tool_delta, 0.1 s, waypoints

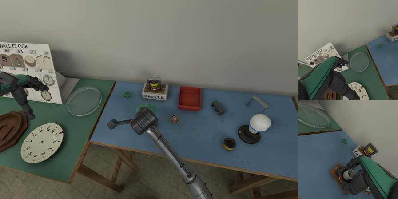R -80 580 322, 0 100 1, -9 -1 100, 36, tips 15 21 124, 24 73 125, 6 72 125, -10 42 56, -22 41 51. L -405 366 303, 0 100 -1, 8 -1 -100, 96, tips 15 12 123, 21 -106 124, 4 -106 125, -13 -107 122, -28 -104 102. Base. Camera 617, -8 79 61, 99 10 0

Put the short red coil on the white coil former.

R500500503500500500515t500492500i500508500m500509500r500499502l501498502 L500500500501500500500
